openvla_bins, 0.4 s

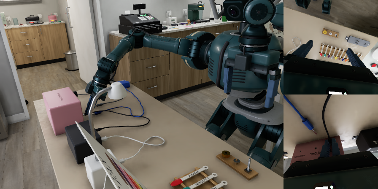R -225 71 971, -39 91 13, 49 32 -81, 10. L 277 1 601, 6 92 39, 54 30 -79, 110. Base. Camera 484, -6 -92 -39

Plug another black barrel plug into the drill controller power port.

115 130 121 128 128 128 1 128 128 128 128 128 128 255 128 128 128
